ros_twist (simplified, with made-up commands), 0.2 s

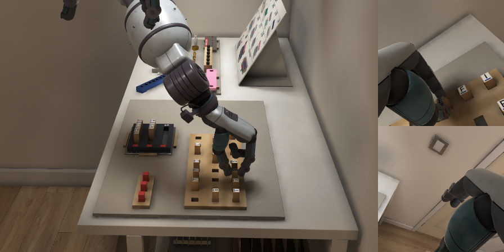R 669 -182 522, 0 0 -100, 100 0 0, 119, tips 21 -14 152, 30 130 154, 6 130 155. L 846 140 53, 0 1 -100, -98 -20 -1, 1, tips 21 -42 153, 24 -73 155, 8 -54 89. Camera 984 -1036 768, -19 87 -45, 98 21 -1

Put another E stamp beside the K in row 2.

right_twist: {linear: {x: 0.000, y: 0.000, z: 0.000}, angular: {x: 0.00, y: 0.00, z: 0.00}}
right_gripper: {position: 0.119}
right_thumb: {thumb_x: 0.000, thumb_y: 0.000, thumb_z: 0.000}
right_index: {index_x: 0.000, index_y: 0.000, index_z: 0.000}
right_middle: {middle_x: 0.000, middle_y: 0.000, middle_z: 0.000}
left_twist: {linear: {x: -0.004, y: 0.004, z: 0.087}, angular: {x: 0.00, y: 0.00, z: 0.00}}
left_gripper: {position: 0.000}
left_thumb: {thumb_x: 0.000, thumb_y: 0.000, thumb_z: 0.000}
left_index: {index_x: 0.000, index_y: 0.000, index_z: 0.000}
left_middle: {middle_x: 0.000, middle_y: 0.000, middle_z: -0.014}
